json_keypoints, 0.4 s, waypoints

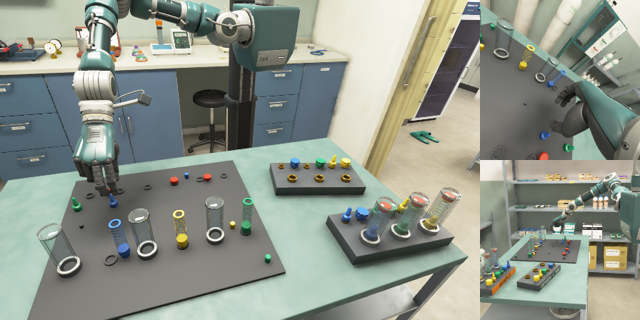R 420 -605 110, 4 -2 -100, 96 -27 5, 36, tips 15 21 124, 24 72 126, 6 72 125, -10 40 66, -21 39 60. Base. Camera 952 -562 501, -72 39 -57, 45 89 4
{"arm": {"points": [414.7, -602.2, 229.9, 393.0, -597.1, 108.7, 446.8, -612.0, 111.4], "thumb": [14.6, 21.3, 124.5], "index": [23.8, 72.2, 125.6], "middle": [6.0, 72.2, 125.4], "ring": [-9.5, 39.8, 65.6], "little": [-21.5, 38.8, 59.6]}, "base": [0.0, 0.0, 0.000]}

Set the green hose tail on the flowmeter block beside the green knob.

{"arm": {"points": [351.5, -700.5, 199.1, 330.0, -695.1, 77.8, 384.0, -710.1, 80.6], "thumb": [14.7, 20.5, 124.8], "index": [23.9, 72.1, 125.7], "middle": [6.0, 71.4, 125.3], "little": [-21.4, 39.0, 59.2]}, "base": [0.1, 0.0, 0.000]}
